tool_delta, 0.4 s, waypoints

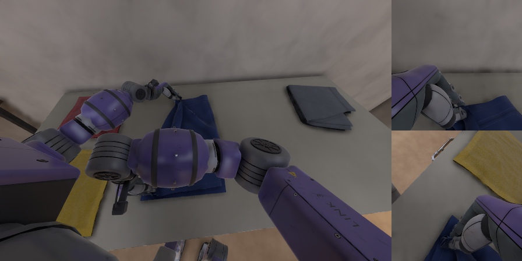R -145 446 86, 49 87 5, -86 50 -9, 1, tips 14 38 125, 19 53 126, 7 55 126, -13 50 122. L -92 439 519, 70 71 7, 10 0 -99, 0, tips 17 -35 124, 22 -51 126, 4 -47 124, -13 -50 123. Base. Head 20 54. Camera 1261, 0 81 58, 100 0 0

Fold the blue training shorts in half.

R500502498499500500549t501476498i502526499m497523499r500526500 L498500498500500500552t498522500i498472498m501469501r500473499 E499500
